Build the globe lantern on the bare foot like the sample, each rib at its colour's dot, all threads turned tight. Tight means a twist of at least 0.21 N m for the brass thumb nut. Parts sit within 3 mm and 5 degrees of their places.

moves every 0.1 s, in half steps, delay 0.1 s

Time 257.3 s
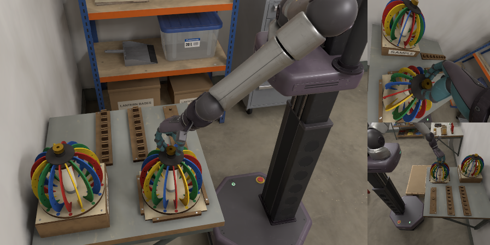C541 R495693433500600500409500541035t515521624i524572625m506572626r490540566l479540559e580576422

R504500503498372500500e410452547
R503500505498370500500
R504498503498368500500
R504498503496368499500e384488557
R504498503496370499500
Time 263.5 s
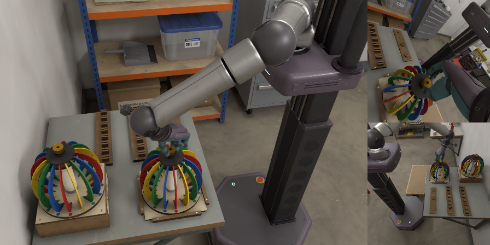C541 R495693432500600500570500572021t515529624i524566625m506564625r490543556l478542551e554595423

R500496502500560500500t502508498i498494498m501497499
R502496502500530500500
Rt502507498i498495499
hold
hold
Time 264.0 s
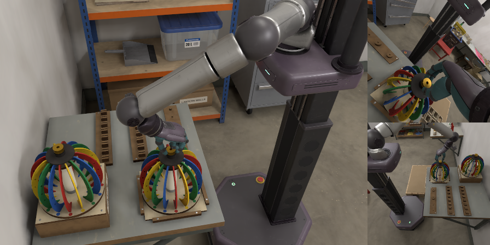C541 R495693432500600500590500543023t515528624i523566625m507565625r490543556l478542551e546595428

R499498504t502509498i499494498
Rt501507499i500495499m500497499
R499498504500498500500t500502500i500498500m500499500
R501498504500496500500t500499500i500501500m500501500
R501498504500492500500t500497500i499503500m500503500
R502498502500488500500t500495500i499505500m500505500
R502498502500474500500i500504500
R502498500498458500500m500504500r500500501l500500501e531508483
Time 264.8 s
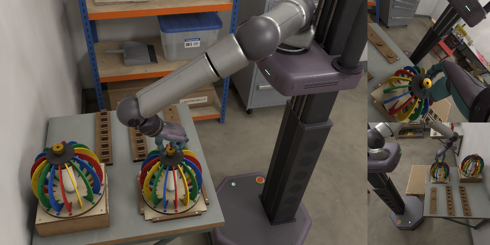C541 R495693433500600501588500547029t515525624i523570626m506568626r490543556l478542551e546595427

R504500503500424500500r500498504
R504500503500396500500r500499503l501498505
R504498501500376500500r500498506l500499503
R504496501500368500500r500500504l501497504
R502496502500366500500t500499500r500500504l501498503
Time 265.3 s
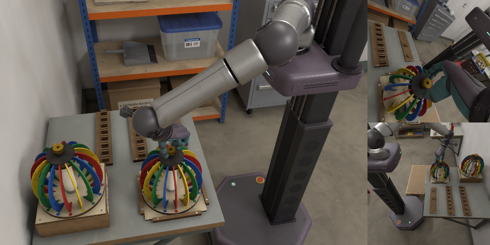C541 R495693432500600500549500587035t515522624i524572626m507572626r490541560l479540555e558595422

R502498502500364502500r500500502l501499503
R502498502500366502500r500500502
R504498503500366502500r500500502
R504498503502368500500l500500501
R504498503502372500500r500499501
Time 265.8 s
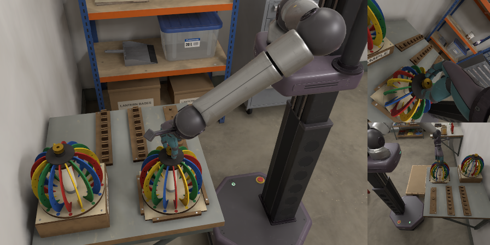C541 R495693432500600499453501588035t515522624i524572626m507572626r490541565l479539559e578585419

R504498503500374502500
R504498503498374502500
R503498505498372500500
R502498502498370500500
R502498502498370500500e379454562
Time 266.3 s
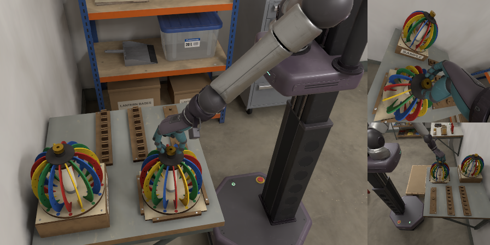C541 R495693433500600501401500512035t515522624i524572626m507572626r490540566l479538559e576571426

R502498500498370500500
R506498501498372500500e385486563
R504498503496374497500e394500559
R504498503496374497500
R503498505498372498500
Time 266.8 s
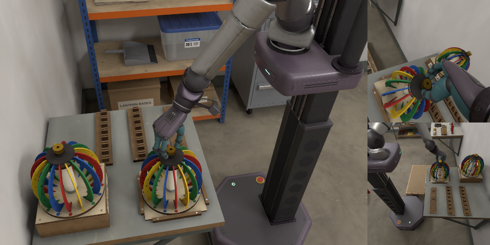C541 R495693432499600501433500426035t515522624i524572626m507572626r490540566l479538559e552565439

R501498506498368498500e432540522
R501498506498366498500
R501500506500366498500
R501498506500366498500
R499498506500366498500
